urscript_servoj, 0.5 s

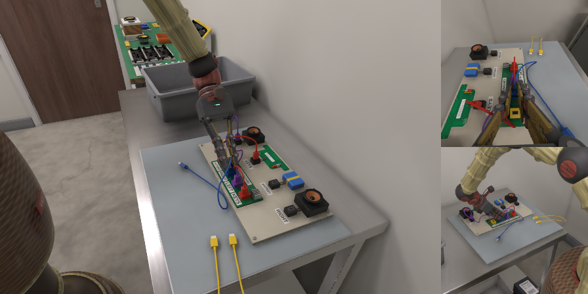R joints -13 49 22 77 -54 59 -36, 661 -48 63, 0 -71 -70, -100 0 0, 14. Torso joints 243. Camera 442 -543 507, 29 75 -59, 93 -36 0
servoj([-0.2324, 0.8621, 0.3888, 1.3454, -0.9466, 1.0273, -0.6252])
rq_move(229)
set_torso([0.243])

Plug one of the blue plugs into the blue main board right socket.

servoj([-0.2270, 0.8469, 0.3924, 1.3580, -0.9403, 1.0069, -0.6282])
rq_move(200)
